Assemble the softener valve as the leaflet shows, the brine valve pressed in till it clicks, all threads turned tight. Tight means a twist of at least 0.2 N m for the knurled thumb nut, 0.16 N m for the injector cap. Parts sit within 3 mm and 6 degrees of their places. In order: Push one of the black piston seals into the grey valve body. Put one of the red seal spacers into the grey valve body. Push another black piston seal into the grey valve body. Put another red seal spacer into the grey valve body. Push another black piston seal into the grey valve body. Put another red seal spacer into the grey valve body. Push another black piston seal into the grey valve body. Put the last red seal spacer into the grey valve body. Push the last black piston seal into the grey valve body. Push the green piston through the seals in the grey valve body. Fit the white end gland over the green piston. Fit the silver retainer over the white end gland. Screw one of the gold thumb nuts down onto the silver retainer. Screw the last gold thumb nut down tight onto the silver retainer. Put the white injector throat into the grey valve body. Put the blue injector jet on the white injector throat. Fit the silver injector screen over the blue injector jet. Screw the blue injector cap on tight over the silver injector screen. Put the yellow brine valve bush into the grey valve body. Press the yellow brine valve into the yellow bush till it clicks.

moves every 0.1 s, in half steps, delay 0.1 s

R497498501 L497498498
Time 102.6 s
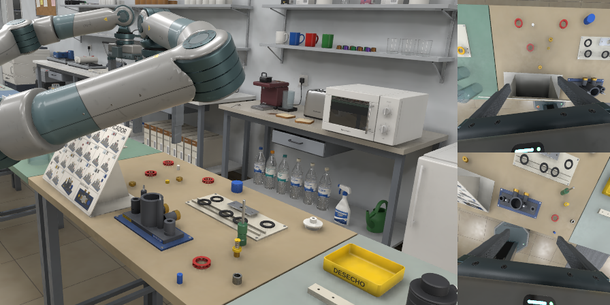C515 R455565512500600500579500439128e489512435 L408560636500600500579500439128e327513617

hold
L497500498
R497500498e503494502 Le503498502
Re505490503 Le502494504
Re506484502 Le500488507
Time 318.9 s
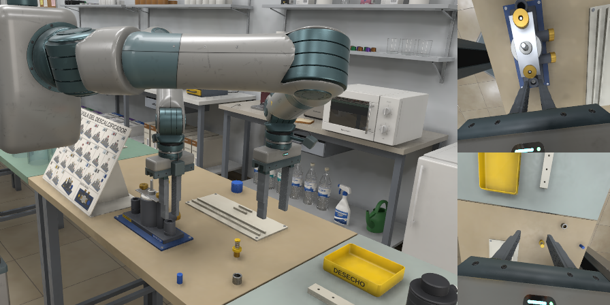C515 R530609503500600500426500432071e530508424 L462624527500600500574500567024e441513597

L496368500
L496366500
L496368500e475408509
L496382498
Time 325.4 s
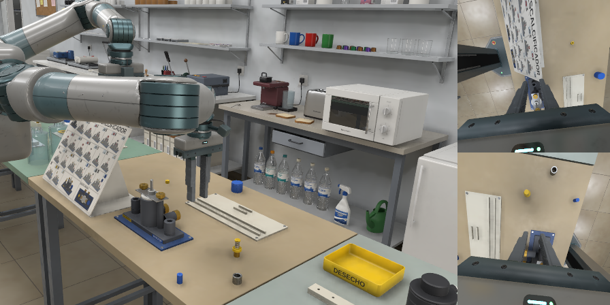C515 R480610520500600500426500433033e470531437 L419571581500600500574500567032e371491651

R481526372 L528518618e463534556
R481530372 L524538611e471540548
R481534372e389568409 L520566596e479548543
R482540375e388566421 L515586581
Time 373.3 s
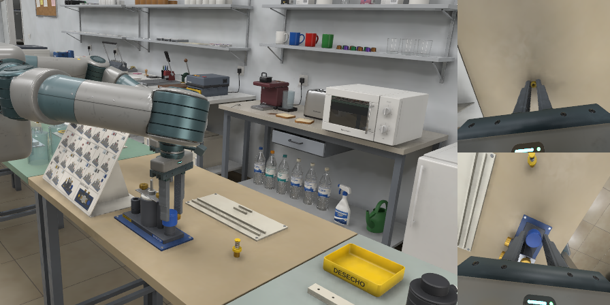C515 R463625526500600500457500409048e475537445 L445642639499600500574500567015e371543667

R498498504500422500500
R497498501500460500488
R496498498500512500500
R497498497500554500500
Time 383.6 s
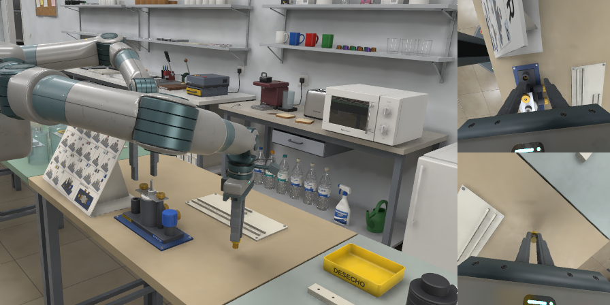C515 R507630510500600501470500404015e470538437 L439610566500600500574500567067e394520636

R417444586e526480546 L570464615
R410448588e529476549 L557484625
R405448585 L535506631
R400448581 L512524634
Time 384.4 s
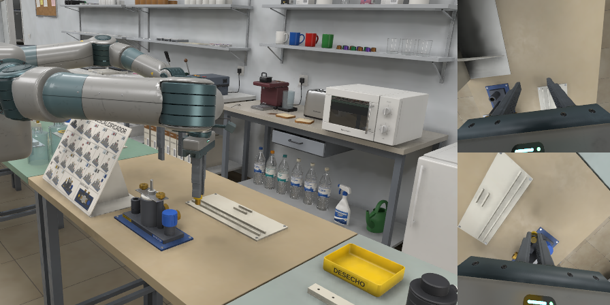C515 R479611537500600500470500404015e479531453 L452608608500600499574501567070e382524654

R388452563e528462588 L413544602
R385452560e524462595 L405544594
R381460554e521464603 L410540579
R378470552e518468615 L422532560
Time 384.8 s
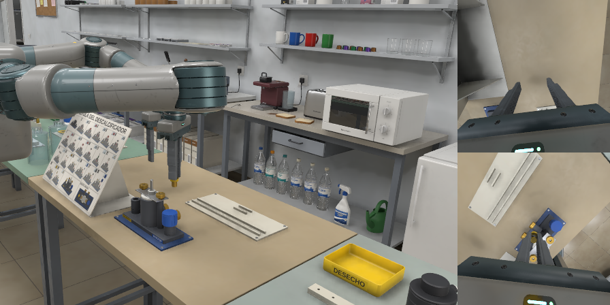C515 R460603549501600500470500405015e483525468 L439616626500600500574500567070e368526668

R378490546e516478620 L445520537
R384510542e513490623 L471510518
R406538531e508508608
R434568522
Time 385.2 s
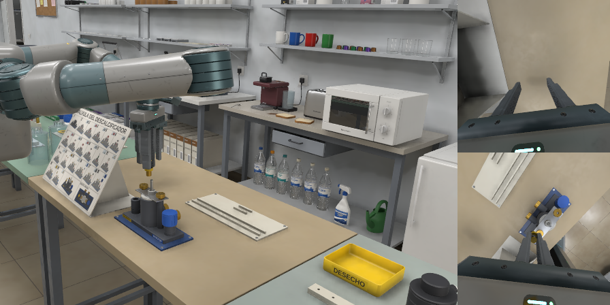C515 R440601557501600500470500404015e486520488 L428621634500600500574500567070e358528676

R463582510 L498498499
R481578503
R492556499
hold
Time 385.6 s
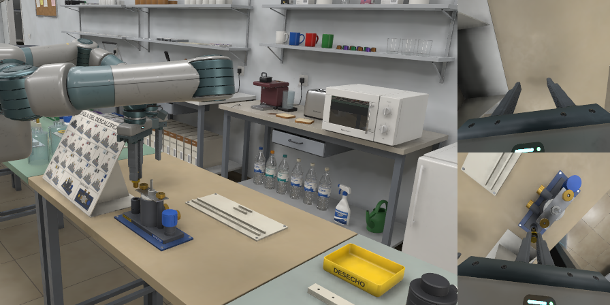C515 R432613560500600500470500405015e488527500 L428621635500600500574500567070e358528676

hold
hold
hold
R497512501
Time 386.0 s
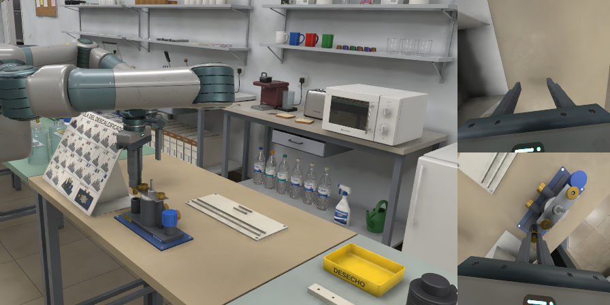C515 R431617560500600500470500404015e488530500 L428621634500600500574500567070e358528676

R499526502
R498534499
R500530500e499518506
R498526499
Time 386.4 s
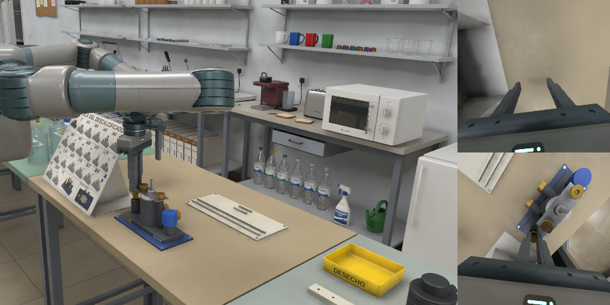C515 R431621560500600500470500404015e488532501 L428621634500600500574500567070e358528676

R497522501
R496516500
R497506501
hold
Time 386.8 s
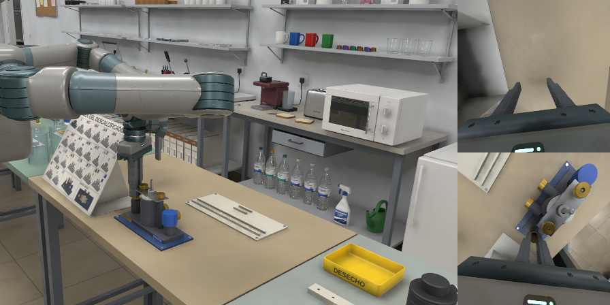C515 R431625560500600500470500404015e488535502 L428621634500600500574500567070e358528676

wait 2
R498506499
R498516499
R498522499
R498530499
hold
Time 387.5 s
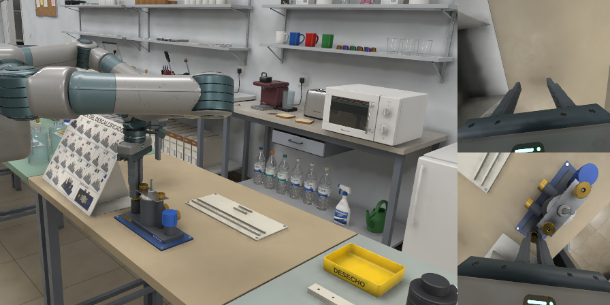C515 R432625560500600500470500404015e488535501 L428621634500600500574500567070e358528676

hold
hold
hold
hold
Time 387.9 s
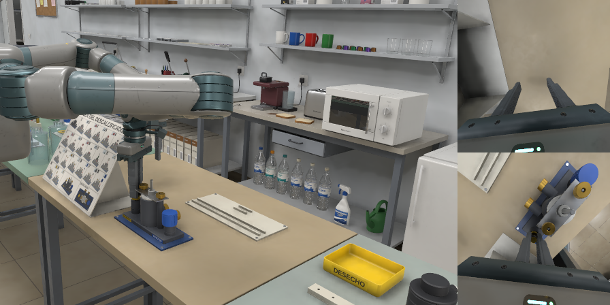C515 R432625560500600500470500404015e488536501 L428621634500600500574500567070e358528676

R496520498
R496512498
R496502498
R496496500
R496494500
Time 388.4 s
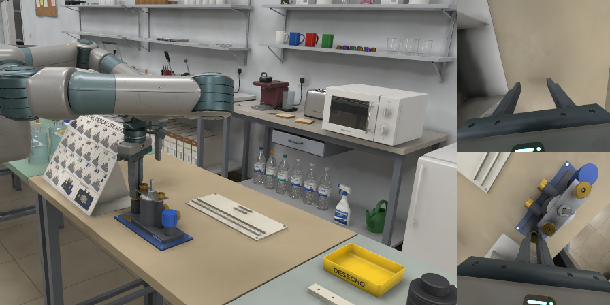C515 R432625560500600500470500404015e488536501 L428621635500600500574500567070e358528676

hold
hold
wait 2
R497496501
R497498501500500500520
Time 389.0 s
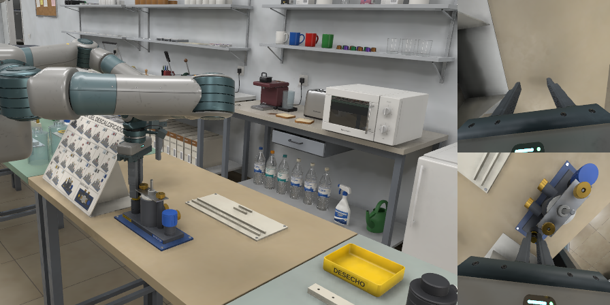C515 R432625560500600500470500404015e488536501 L428621634500600500574500567070e358528676

hold
hold
hold
R496496498
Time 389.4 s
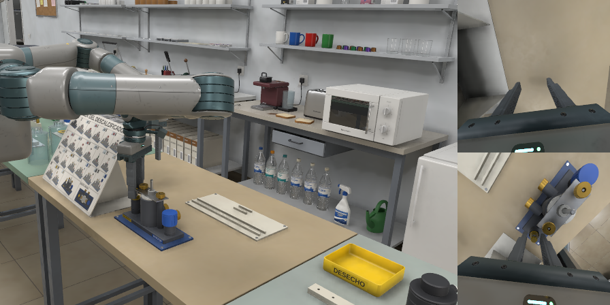C515 R431625560500600500471500404035e488536501 L428621634500600500574500567070e358528676

R496476498
R499450497e499460491
R508422492e498440475
R518402484e493428456
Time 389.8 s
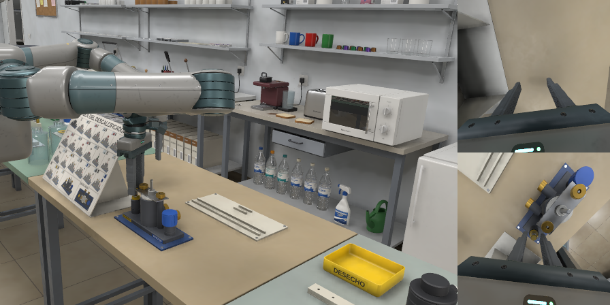C515 R432620560500600500470500404035e488533501 L428621634500600500574500567070e358528676

R537398464
R558404446500500500540
R577422431500502500540
R590440421498502499534
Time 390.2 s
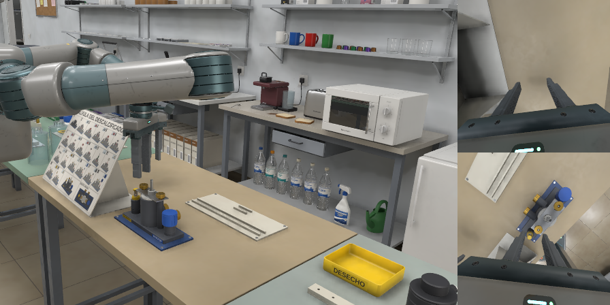C515 R439604554500600501470501404061e487522488 L428621635500600500574500567070e358528676

R595456417498500499500e466506351
R597464415e460514361
R597468415e455518372
R600470414
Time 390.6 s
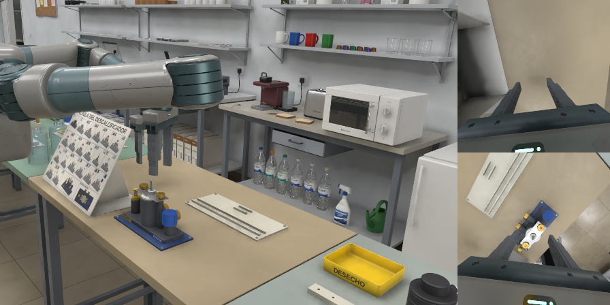C515 R455596540500600501470501404080e481522461 L428621634500600500574500567070e358528676

R600472414
R601472413
R600476414
R596478417
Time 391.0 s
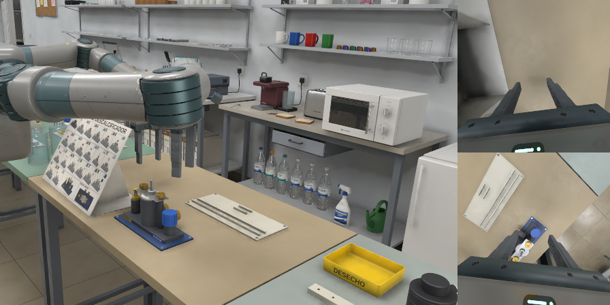C515 R473591525499600501470500404080e472528442 L428621634500600500574500567070e358528676

R579484432
R561488450
R534494471
hold
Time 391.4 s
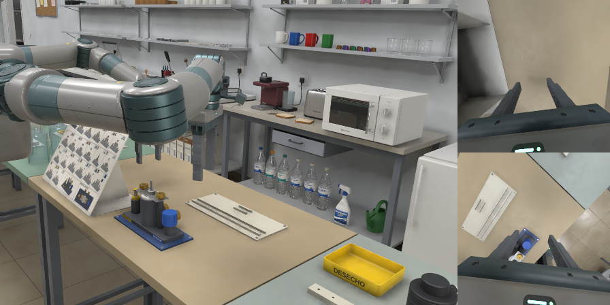C515 R486589514499600501470500404080e466532432 L428621634500600500574500567070e358528676

R502498496
hold
hold
hold
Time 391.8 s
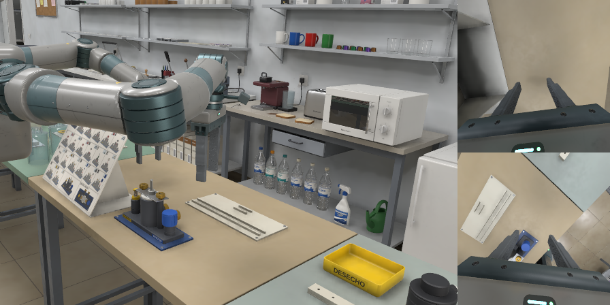C515 R487589513500600500470500404080e466532431 L428621634500600500574500567070e358528676

hold
hold
hold
hold
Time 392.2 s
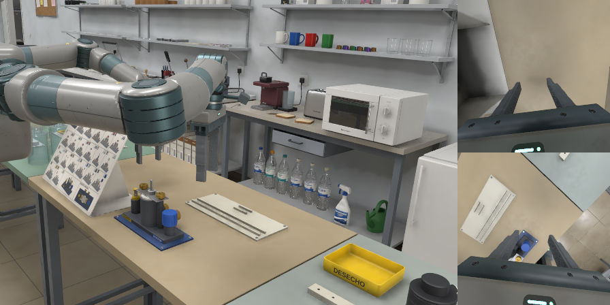C515 R487589513500600500470500405080e466532431 L428621634500600500574500567070e358528676

hold
hold
hold
hold
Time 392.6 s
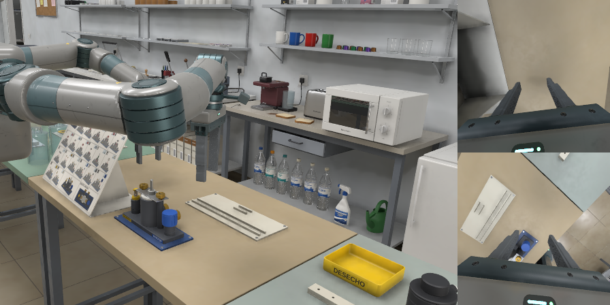C515 R487589513500600500470500405080e466532431 L428621634500600500574500567070e358528676

done
